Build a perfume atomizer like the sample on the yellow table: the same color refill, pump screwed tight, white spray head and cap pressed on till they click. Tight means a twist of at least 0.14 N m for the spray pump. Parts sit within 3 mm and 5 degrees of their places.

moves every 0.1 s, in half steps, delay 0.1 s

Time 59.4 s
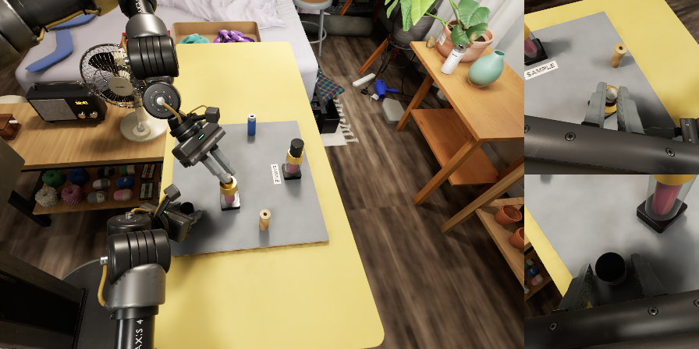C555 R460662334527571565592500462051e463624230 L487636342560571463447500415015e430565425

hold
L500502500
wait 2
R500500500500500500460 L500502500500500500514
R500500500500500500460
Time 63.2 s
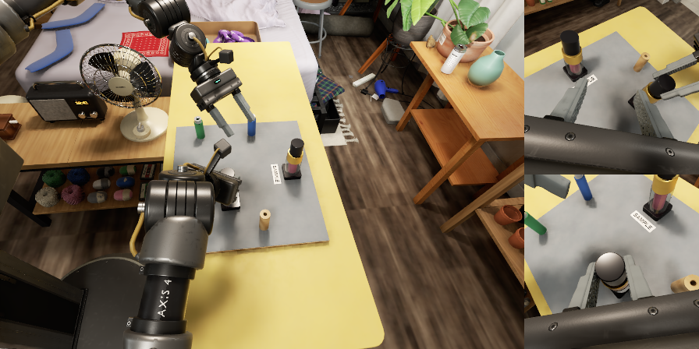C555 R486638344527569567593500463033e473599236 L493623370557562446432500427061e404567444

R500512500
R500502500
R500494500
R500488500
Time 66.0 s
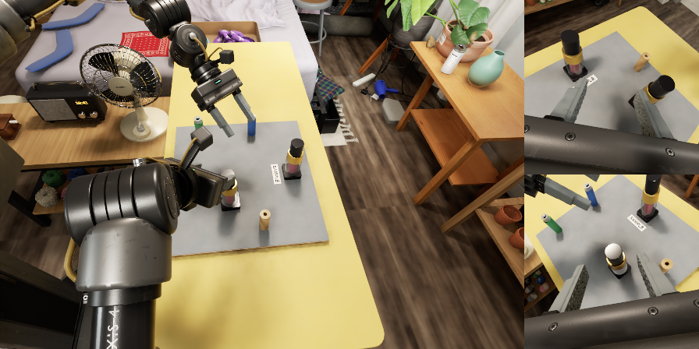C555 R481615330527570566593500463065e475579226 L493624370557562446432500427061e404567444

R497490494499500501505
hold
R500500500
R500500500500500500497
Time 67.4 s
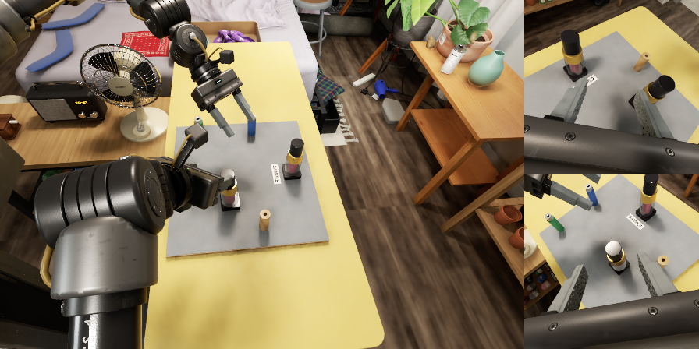C555 R480613328526570566593500463067e475577225 L493624370557562446432500427061e404567444

done
